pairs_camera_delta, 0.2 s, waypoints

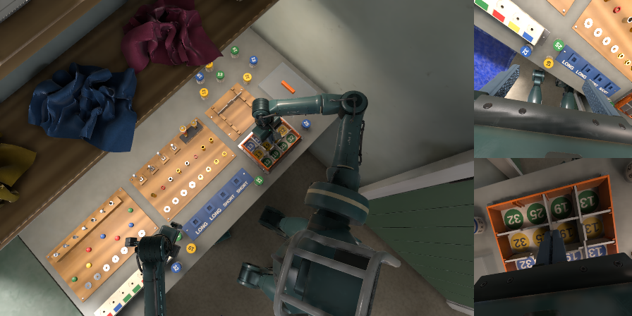R 139 -72 1247, 27 47 84, -70 69 -16, 2. L -209 273 972, 1 23 97, 38 -90 21, 110. Base. Camera 1239, 0 -23 -97

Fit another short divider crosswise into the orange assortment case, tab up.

R: position x=+0 y=+0 z=+0 grip=+11 | L: position x=+0 y=+0 z=+0
